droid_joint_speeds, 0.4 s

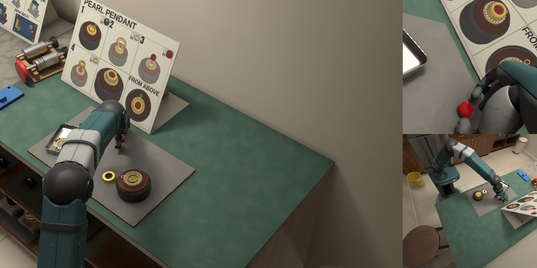R joints -33 35 79 29 0, 621 384 14, 0 0 -100, 84 55 0, 21, tips 17 22 106, 17 72 107, 6 43 74. Torso joints 474. Camera -124 -513 1164, 56 44 -70, 63 -78 1

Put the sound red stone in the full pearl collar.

[0.00, 0.00, 0.01, -0.01, 0.00, 0.79, 0.000, 0.000, 0.000, -0.002, -0.001, 0.001, -0.001, 0.000, 0.000, 0.000]
